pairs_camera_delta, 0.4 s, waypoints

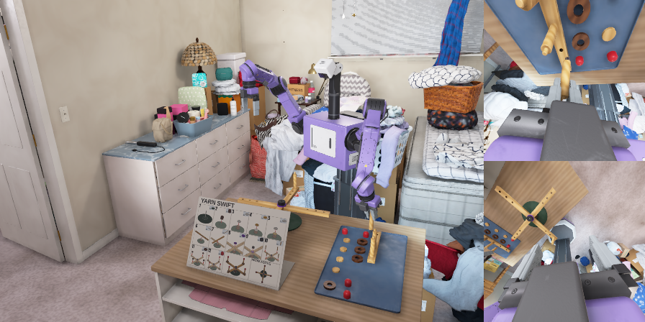R 45 -254 1935, 6 94 34, -52 -27 81, 94. L 564 236 1648, 37 73 58, -68 -21 70, 17. Base. Camera 1770, -6 -94 -34

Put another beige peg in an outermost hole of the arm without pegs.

R: position x=+0 y=+1 z=-1 | L: position x=-78 y=-14 z=+13 rotation rx=+1.6 ry=+25.4 rz=+9.2 grip=-10 | base forward=+0 left=+0 turn_left=+0.0
